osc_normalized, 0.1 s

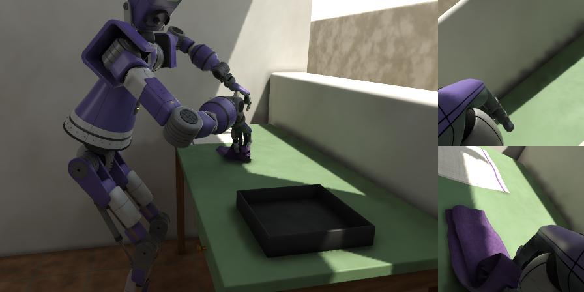R 436 37 843, -1 0 -100, 40 92 -1, 8, tips 17 39 123, 21 62 125, 4 63 125, -13 60 122. L 440 464 941, 3 1 -100, -98 -21 -3, 23, tips 15 -20 124, 15 -73 125, 6 -43 74, -10 -41 66. Base. Camera 461 -1277 1230, -8 96 -27, 100 8 1

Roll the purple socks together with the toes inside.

[-0.004, 0.042, 0.049, -0.064, 0.006, 0.073, 1.00, -0.005, 0.006, 0.001, 0.000, 0.000, 0.000, 0.000, 0.000, 0.000, 0.000, 0.000, 0.000, 0.000, 0.000, 0.000, 0.000, 0.000, 0.000, 0.52, 0.000, 0.000, 0.000, 0.000, 0.000, 0.000, 0.000, 0.000, 0.000, 0.000, 0.000, 0.000, 0.000, 0.000, 0.000]
